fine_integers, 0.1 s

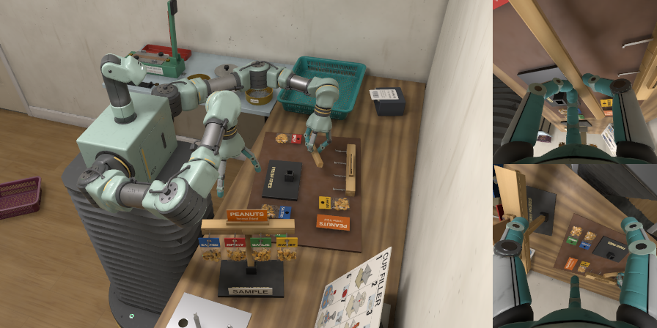R 379 -55 1069, 0 0 -100, 0 100 0, 142, tips 0 -82 147, 71 41 147, -71 41 147. L 546 364 848, -11 -26 -96, 91 35 -20, 12, tips 0 21 146, 5 -9 142, -6 -9 141. Base. Camera 758 -903 1950, -27 69 -68, 95 31 -5
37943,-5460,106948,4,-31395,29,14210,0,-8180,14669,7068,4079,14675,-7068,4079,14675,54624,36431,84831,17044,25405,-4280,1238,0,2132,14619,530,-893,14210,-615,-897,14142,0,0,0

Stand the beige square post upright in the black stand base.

37904,-5483,106944,0,-31403,11,14210,0,-8180,14669,7068,4079,14675,-7068,4079,14675,53811,35691,85924,14849,26457,-6516,0,0,-61,13520,-832,508,13074,663,401,13112,0,0,0
